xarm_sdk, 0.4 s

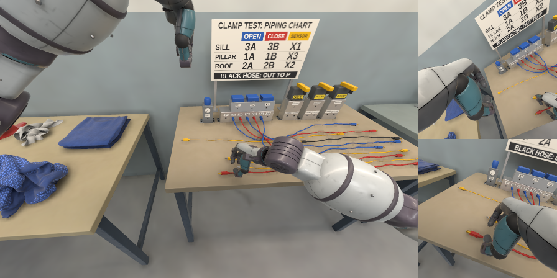R 617 -140 37, 3 34 -94, 100 0 3, 14, tips 24 34 133, 26 82 136, 8 55 93. L 655 22 429, 0 0 -100, -100 0 0, 13, tips 24 -34 133, 26 -81 135, 8 -55 93. Base. Head -4 40. Camera 228 -6 530, 76 -5 -64, -7 -100 0
right.set_servo_cartesian([617.0, -140.0, 36.6, 178.0, -19.8, 90.8])
right.set_gripper_position(98)
right.move_thumb(23.9, 34.1, 133.5)
right.move_index(25.6, 82.0, 135.6)
right.move_middle(8.4, 54.6, 92.6)
left.set_servo_cartesian([655.3, 22.0, 429.0, 180.0, 0.0, -90.0])
left.set_gripper_position(94)
left.move_thumb(24.0, -34.5, 133.3)
left.move_index(25.9, -81.4, 135.0)
left.move_middle(8.2, -54.8, 93.2)
base.move(0.0, 0.0, 0.0)
head.move(-4.0, 40.0)

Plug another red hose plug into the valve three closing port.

right.set_servo_cartesian([610.9, -110.7, 9.4, 178.0, -19.9, 90.3])
right.set_gripper_position(100)
right.move_thumb(24.0, 34.2, 133.5)
right.move_index(25.5, 82.0, 135.6)
right.move_middle(8.4, 54.8, 92.8)
left.set_servo_cartesian([655.4, 21.8, 429.0, 180.0, 0.0, -90.0])
left.move_thumb(23.9, -33.8, 133.5)
left.move_index(25.7, -80.8, 135.2)
left.move_middle(8.2, -54.9, 93.2)
